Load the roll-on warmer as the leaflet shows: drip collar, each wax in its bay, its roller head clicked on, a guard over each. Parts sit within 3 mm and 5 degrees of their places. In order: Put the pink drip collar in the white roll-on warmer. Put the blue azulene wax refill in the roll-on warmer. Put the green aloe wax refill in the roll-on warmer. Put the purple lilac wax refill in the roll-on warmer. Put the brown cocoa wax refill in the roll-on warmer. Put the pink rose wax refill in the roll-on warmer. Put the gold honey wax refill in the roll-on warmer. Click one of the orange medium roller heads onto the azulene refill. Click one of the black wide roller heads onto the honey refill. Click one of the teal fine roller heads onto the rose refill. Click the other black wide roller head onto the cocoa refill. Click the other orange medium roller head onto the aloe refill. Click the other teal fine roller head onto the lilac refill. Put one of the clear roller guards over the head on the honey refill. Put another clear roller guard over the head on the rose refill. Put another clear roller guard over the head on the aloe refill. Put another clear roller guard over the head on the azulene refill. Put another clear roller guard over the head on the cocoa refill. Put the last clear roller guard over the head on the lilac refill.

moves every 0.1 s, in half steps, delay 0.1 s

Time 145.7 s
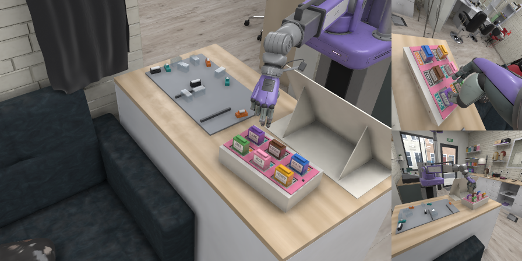C541 R560701506501600505471506404032t515524622i524571623m506571623r491531578l481532570e578651552

R476502610498462500500
R476502610498460500500
R477502608498462500500
R476504610498462498500
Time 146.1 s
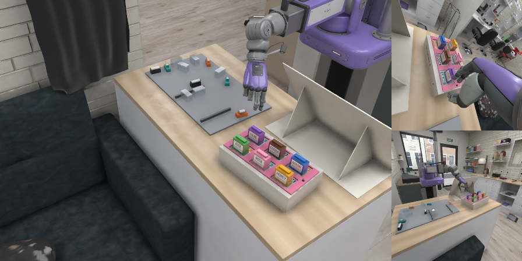C541 R555701531499600502501502400032t515524622i524571623m506571623r491531578l481532570e568653577

R475514608498462498500
R477528604498462498500
R480554588500468498500
R485578567502476498500
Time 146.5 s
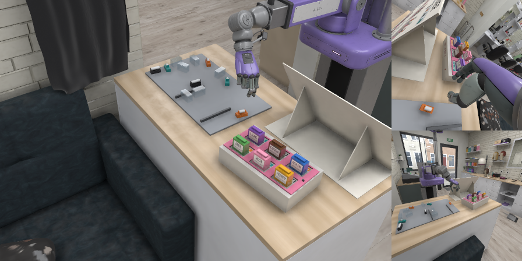C541 R550706552500600499527499404032t515524622i524571623m506571623r491531578l481532570e559659593

R491594539502486500500
R497594518
R500574506
R500550502
